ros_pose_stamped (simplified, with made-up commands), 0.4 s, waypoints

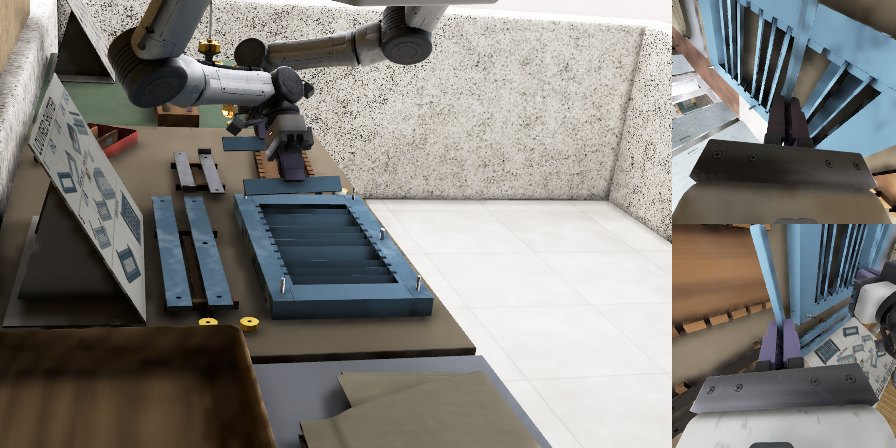R 429 -109 917, -62 22 -75, -71 25 66, 5. L 221 -16 906, -62 21 -76, 72 -25 -65, 5. Base. Camera -975 957 1412, 69 -63 -36, -64 -76 9
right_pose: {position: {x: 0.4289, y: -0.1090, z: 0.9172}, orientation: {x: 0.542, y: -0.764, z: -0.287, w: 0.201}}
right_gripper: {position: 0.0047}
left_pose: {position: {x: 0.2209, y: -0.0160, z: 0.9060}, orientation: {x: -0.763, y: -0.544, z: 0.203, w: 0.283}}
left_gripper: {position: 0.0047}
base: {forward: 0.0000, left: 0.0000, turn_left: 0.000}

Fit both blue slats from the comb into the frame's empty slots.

right_pose: {position: {x: 0.4294, y: -0.1092, z: 0.9169}, orientation: {x: 0.541, y: -0.765, z: -0.285, w: 0.201}}
right_gripper: {position: 0.0000}
left_pose: {position: {x: 0.2215, y: -0.0169, z: 0.9060}, orientation: {x: -0.765, y: -0.542, z: 0.203, w: 0.284}}
left_gripper: {position: 0.0000}
base: {forward: -0.0727, left: 0.0369, turn_left: -0.105}
